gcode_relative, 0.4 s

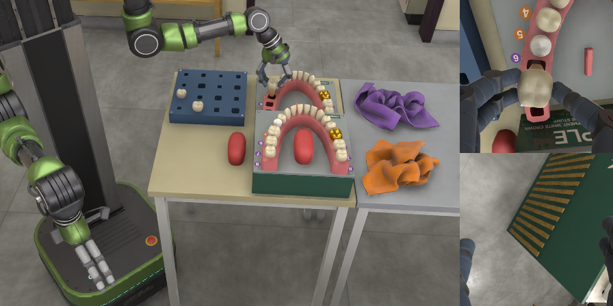R 617 -220 162, 53 0 -85, 85 0 53, 126, tips 0 -75 146, 12 74 147, -12 74 147. L 289 602 104, 0 0 -100, 82 57 0, 28, tips 0 22 145, 12 -23 146, -12 -23 146. Base. Camera 1276 -369 1153, -55 44 -71, 62 79 1

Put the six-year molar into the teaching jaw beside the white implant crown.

T2 G91 G1 X0.9 Y0.2 Z-24.8 A-0.5 B-0.2 C0.1 S13.3
